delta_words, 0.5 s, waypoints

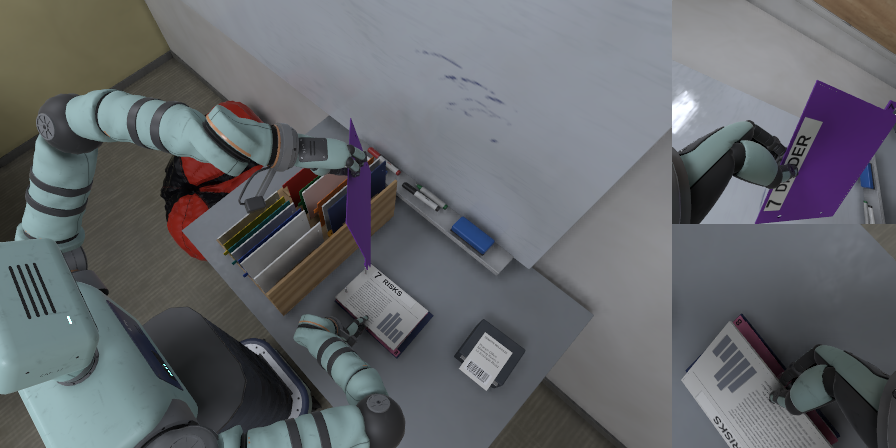R -5 1087 256, 69 37 62, -12 91 -41, 0, tips 12 32 104, 17 43 105, 2 42 104. L -18 533 363, 36 89 29, -93 35 6, 0, tips 13 -34 104, 18 -44 105, 4 -44 104. Base. Camera 1872, -7 89 45, 100 8 0

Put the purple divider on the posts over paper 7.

R right 1 down 3 away 1 tipnear 8 cw 3 tipleft 20t500499500i500501500m500501500 L right 38 up 32 near 9 tipnear 1 ccw 9 tipright 5t501485494i499509496m500504498 B500500500
